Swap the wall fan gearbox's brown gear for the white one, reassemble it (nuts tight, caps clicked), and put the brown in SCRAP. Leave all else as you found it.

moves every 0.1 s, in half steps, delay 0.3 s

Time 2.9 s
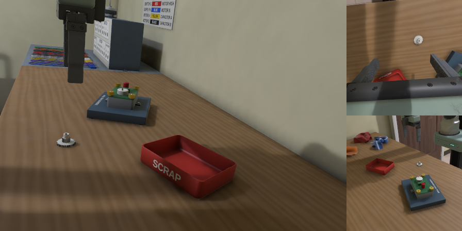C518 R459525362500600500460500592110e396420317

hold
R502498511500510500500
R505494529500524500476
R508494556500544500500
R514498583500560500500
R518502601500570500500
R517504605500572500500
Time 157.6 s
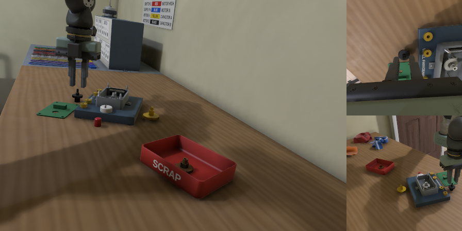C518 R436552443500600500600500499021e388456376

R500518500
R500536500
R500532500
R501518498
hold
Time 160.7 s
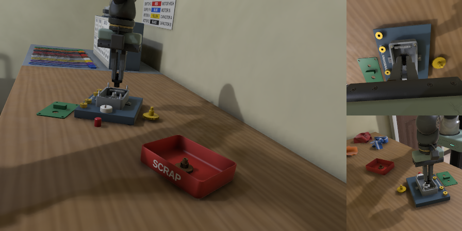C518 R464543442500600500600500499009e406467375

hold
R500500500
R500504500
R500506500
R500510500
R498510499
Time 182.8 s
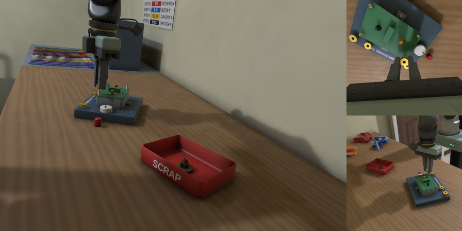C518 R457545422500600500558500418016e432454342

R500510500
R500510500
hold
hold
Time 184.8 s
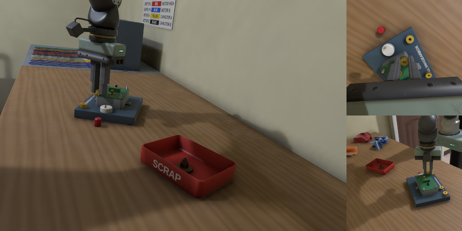C518 R457549422500600500415500552016e414447355

R501502503498616499500
R501502503501616498500
R502502501501616498500
R502502501501616498500
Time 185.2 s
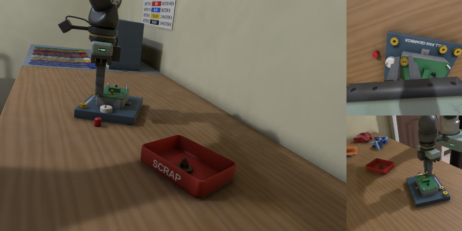C518 R457549422499600500487500599016e408447359

R502502501500614500500
R502502501500614500500
R502502501498616499500
R502502501498608499511
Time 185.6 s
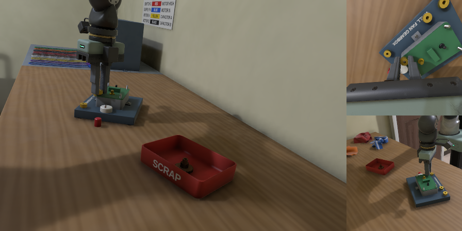C518 R457549422500600500570500572016e402448364

R502502501500566500500
hold
R498500499498502499500
R497500501498492499500
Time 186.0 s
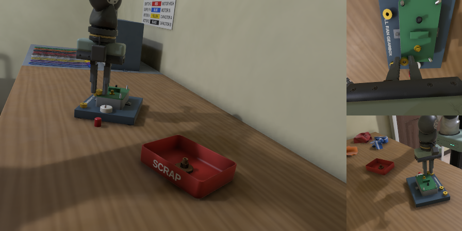C518 R457549423500600500600500499027e396450368

R500500500500450500500
R501500498500406500500
R500500500500388500500
R499500502500384500500
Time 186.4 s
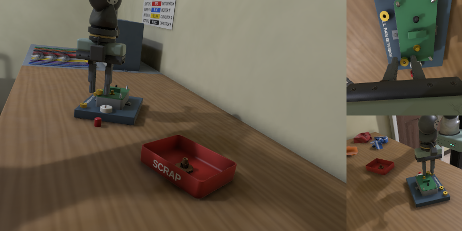C518 R457549423500600500600500503027e396450369

R500500500500384500500
R501500498500386500500
R500500500500386500500
R500498500499384502500
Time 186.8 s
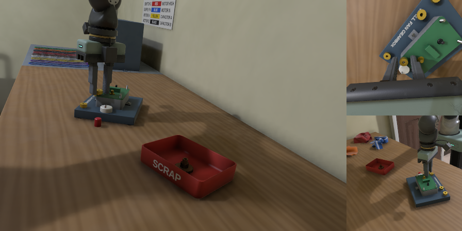C518 R457549423500600500563500578027e401448365

R500500500499384502500
R500500500500384500500
R500500500500384500500
R500500500500386500500
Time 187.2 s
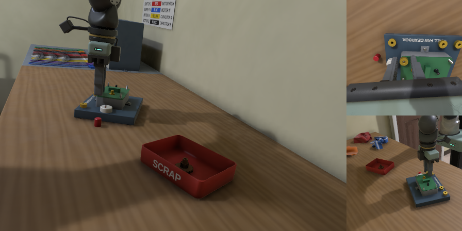C518 R457549422500600500478500598027e407447360

R500500500500386500500
R500500500500384500500
R500500500499386502500
R500500500499386502500
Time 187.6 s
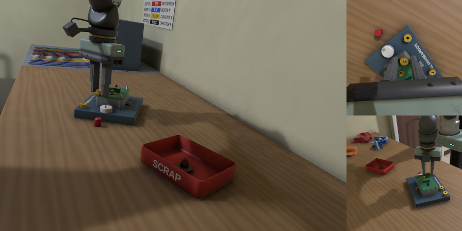C518 R457549422500600500410500544027e413447355

R500502500500384500500
R500502500500384500500
R500500500500386500500
R500500500500386500500
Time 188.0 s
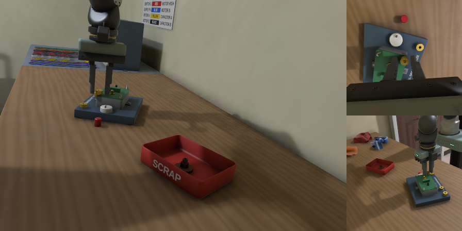C518 R457549423500600500409500458027e420449351

R500500500500384500500
R500500500500392500500
R500500500502434501500
hold
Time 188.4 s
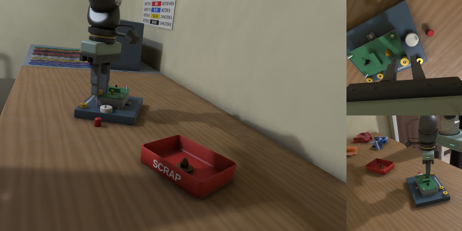C518 R457549422500600500466500406027e426451347

R500500500500498500500
R500500500
R500500500500502500473
hold
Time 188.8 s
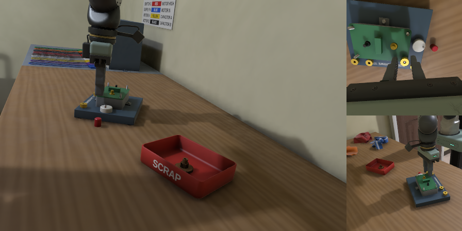C518 R457549423500600500517500402027e429453344

R499500502500500500500
hold
R499500502500508500500
R499500502500550500500
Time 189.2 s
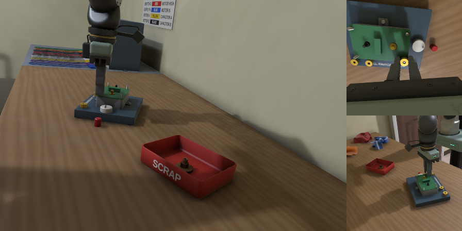C518 R457549422500600500517500401016e429453344

R499500502500594500500
R499500502500612500500
R499500502500614500500
R499500502500616500500
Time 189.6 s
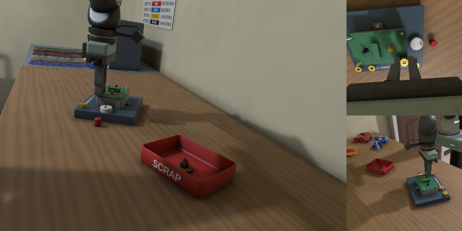C518 R457549422500600500490500401016e428453345

R499500504500618500500
R499500504501616498500
R501500504501616498500
R501500504500616500500
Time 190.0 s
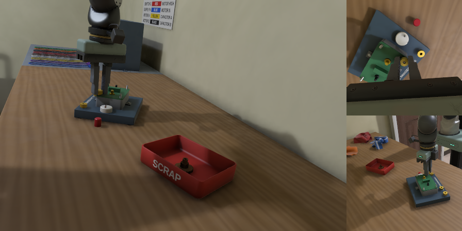C518 R457549422500600500416500445016e422450349

R501500504500616500500
R501500503501616498500
R501500503501618498500
R503500503501618498500
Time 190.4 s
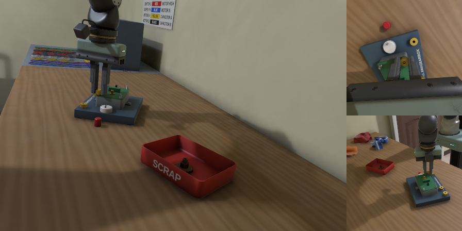C518 R457549422500600499405500531016e416448354

R503500503501616498500
R503500503501616498500
R503500503501616498500
R504500501501618498500
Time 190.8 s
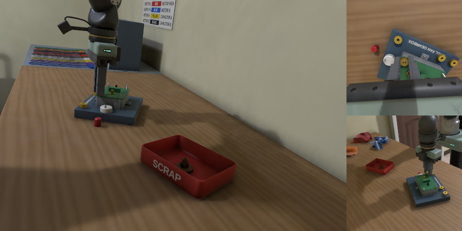C518 R456549422499600500465500594016e410447358

R504500501501618498500
R502500501501616498500
R502498501498616499500
R502498501498616499500
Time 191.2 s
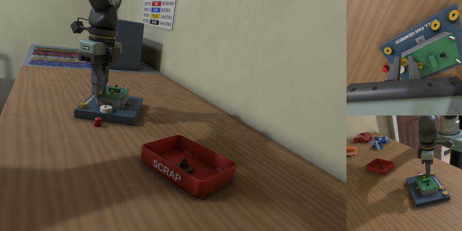C518 R456549422499600500551500586016e404448363

R502498501501608498511
R502498501501566498500
R501498498500522500500
R501502498
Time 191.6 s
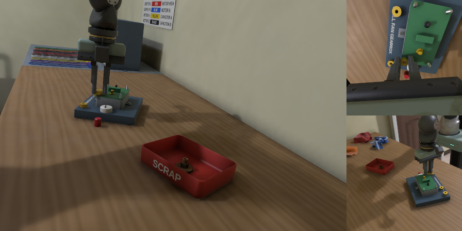C518 R457549423500600500599500514016e398450367

R500502500498490499500
R499502502498448499500
R500500500500406500500
R501498498502388501500
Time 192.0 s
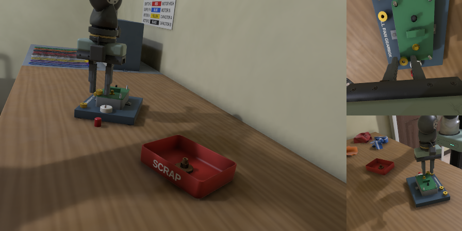C518 R457549422500600500600500496027e396450369

R498500499500384500500
R500500500500386500500
R500500500500386500500
R500500500500384500500
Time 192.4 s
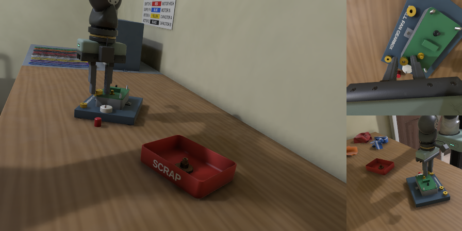C518 R457549422500600500579500562027e400449366

R500500500500384500500
R502500501500384500500
R500500500499386502500
R500500500499386502500
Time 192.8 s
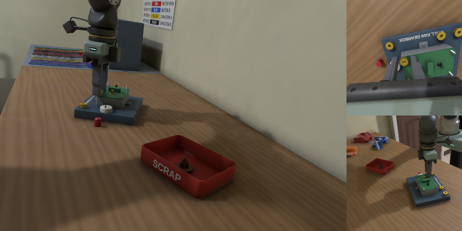C518 R457549423500600500501500600027e406447361

R500500500500386500500
R500500500500384500500
R500500500500384500500
R500500500500386500500
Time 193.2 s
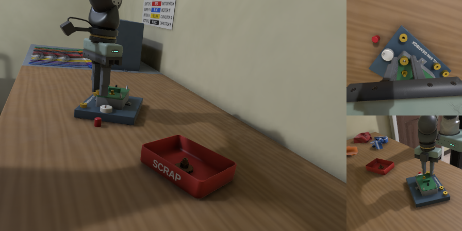C518 R457549422500600500422500563027e412447356

R498500499500386500500
R500500500500384500500
R500500500500384500500
R500500500500386500500
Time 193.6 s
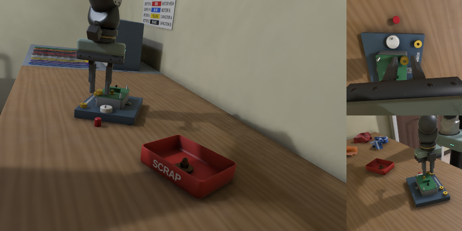C518 R457549423500600500402500479027e418448352

R500500500500386500500
R500502500500384500500
R500500500500392500500
R500500500500436500500
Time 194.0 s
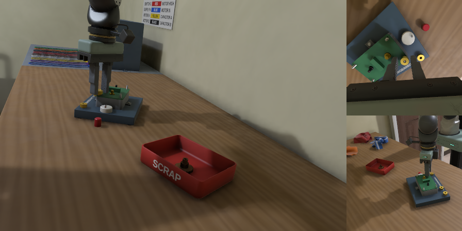C518 R457549423500600500456500410027e424450348

R500500500500480500500
hold
hold
R500500500500500500473
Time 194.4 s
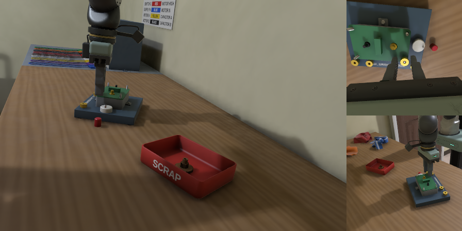C518 R457549423500600500517500401027e429453345

hold
hold
hold
R499500502500510500500
R499500502500550500500
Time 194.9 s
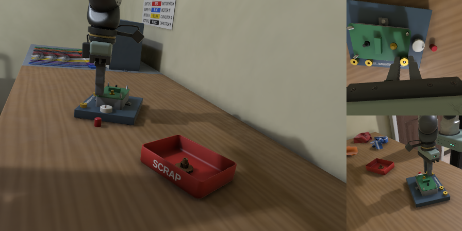C518 R457549422500600500517500402017e429453345

R499500502502594501500
R499500502500612500500
R499500502500616500500
R499500502500616500500
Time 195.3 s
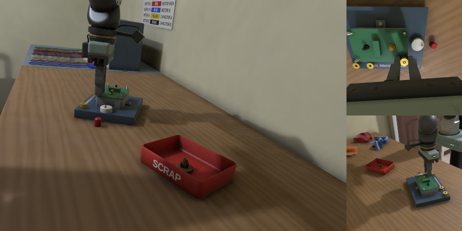C518 R457549422500600500500500400016e428452345

R499500502500616500500
R499500502500616500500
R501500503500616500500
R501500503500616500500
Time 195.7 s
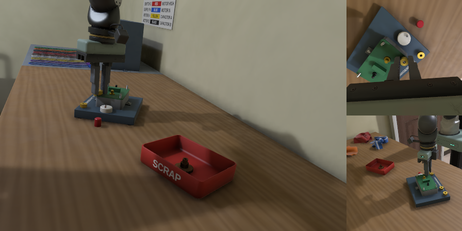C518 R457549422500600500423500436016e422450349

R501500503500616500500
R501500503501616498500
R501500503501616498500
R501500503500616500500
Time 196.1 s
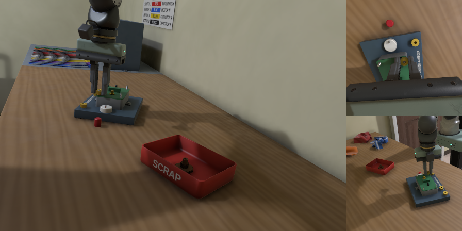C518 R457549422500600500402500520016e416448354

R501500503500616500500
R501500503501616498500
R502500501501616498500
R502500501500616500500
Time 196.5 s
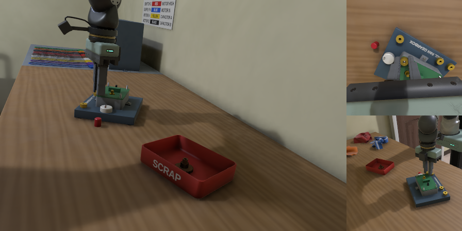C518 R456549422500600500455500589016e410447358

R502500501500616500500
R502500501498616499500
R502500501498614499500
R502500501500614500500
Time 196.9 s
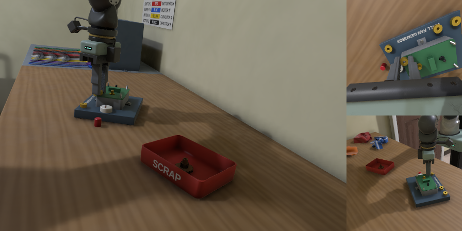C518 R456549422500600500542500591016e404448363

R502500501500608500511
R502500501498566499500
R500500500498522499500
hold
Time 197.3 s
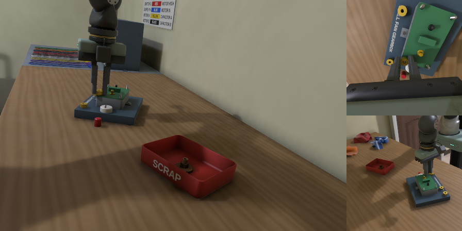C518 R457549422499600500597500524016e398449367

R498500499500490500500
R500500500500448500500
R500500500500406500500
R503500499500388500500
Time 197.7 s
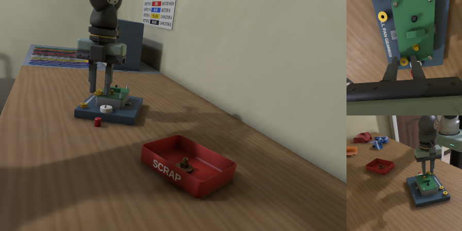C518 R457549423500600500600500494027e396450369

R500500500500386500500
R500500500502386501500
R500500500500384500500
R500500500500384500500
